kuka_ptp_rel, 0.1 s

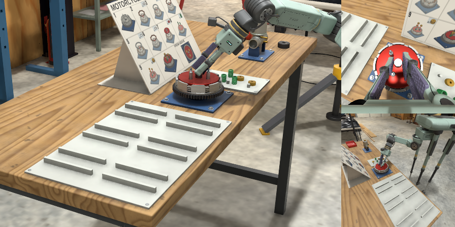R joints 46 89 -70 130 -103 74 40, 671 218 91, 45 46 -76, 72 -70 0, 21. Torso joints 618. Base. Camera -447 1326 626, 69 -61 -40, -66 -75 2

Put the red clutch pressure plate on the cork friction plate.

PTP_REL {A1 0.00, A2 -0.08, A3 -0.14, A4 0.01, A5 -0.14, A6 -0.06, A7 0.03}
GRIP(31.5)
